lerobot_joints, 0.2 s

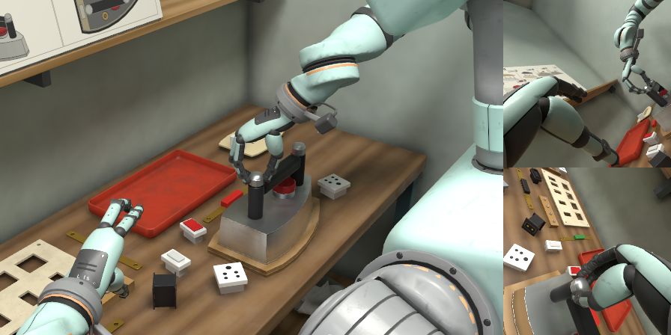R joints 127 78 -114 134 -127 50 -128, 456 -144 138, 0 -1 -100, 86 51 -1, 15, tips 12 25 104, 21 53 105, 5 53 105. L joints 29 79 -32 126 11 23 49, 448 137 166, 34 -78 -53, -22 49 -85, 81, tips 13 10 103, 18 -89 104, 3 -90 105. Torso joints 173. Base. Camera -43 596 650, 49 -72 -49, -82 -58 3
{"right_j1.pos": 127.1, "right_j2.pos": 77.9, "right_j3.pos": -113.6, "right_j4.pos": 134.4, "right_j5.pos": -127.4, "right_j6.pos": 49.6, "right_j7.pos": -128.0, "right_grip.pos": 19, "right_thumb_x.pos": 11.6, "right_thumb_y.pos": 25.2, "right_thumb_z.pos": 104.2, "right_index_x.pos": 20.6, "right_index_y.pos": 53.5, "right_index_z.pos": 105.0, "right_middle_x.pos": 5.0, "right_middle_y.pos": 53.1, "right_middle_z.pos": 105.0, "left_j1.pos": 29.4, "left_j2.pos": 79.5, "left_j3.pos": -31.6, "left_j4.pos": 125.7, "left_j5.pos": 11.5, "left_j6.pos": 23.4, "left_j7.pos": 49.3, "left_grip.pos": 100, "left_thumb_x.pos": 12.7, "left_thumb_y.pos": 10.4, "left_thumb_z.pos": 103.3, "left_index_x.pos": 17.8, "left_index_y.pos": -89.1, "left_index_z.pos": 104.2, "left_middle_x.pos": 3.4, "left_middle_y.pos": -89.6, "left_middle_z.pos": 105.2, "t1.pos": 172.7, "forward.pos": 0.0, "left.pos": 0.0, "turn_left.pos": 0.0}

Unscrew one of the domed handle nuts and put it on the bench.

{"right_j1.pos": 127.1, "right_j2.pos": 79.7, "right_j3.pos": -114.7, "right_j4.pos": 132.0, "right_j5.pos": -116.2, "right_j6.pos": 40.9, "right_j7.pos": -143.9, "right_grip.pos": 1, "right_thumb_x.pos": 14.1, "right_thumb_y.pos": 40.2, "right_thumb_z.pos": 99.4, "right_index_x.pos": 19.1, "right_index_y.pos": 45.0, "right_index_z.pos": 102.4, "right_middle_x.pos": 4.9, "right_middle_y.pos": 45.6, "right_middle_z.pos": 102.0, "left_j1.pos": 29.3, "left_j2.pos": 79.5, "left_j3.pos": -31.4, "left_j4.pos": 125.8, "left_j5.pos": 11.5, "left_j6.pos": 23.4, "left_j7.pos": 49.2, "left_grip.pos": 100, "left_thumb_x.pos": 12.7, "left_thumb_y.pos": 10.3, "left_thumb_z.pos": 103.3, "left_index_x.pos": 17.8, "left_index_y.pos": -89.0, "left_index_z.pos": 104.3, "left_middle_x.pos": 3.4, "left_middle_y.pos": -89.5, "left_middle_z.pos": 105.2, "t1.pos": 172.8, "forward.pos": -0.1, "left.pos": 0.0, "turn_left.pos": 0.0}
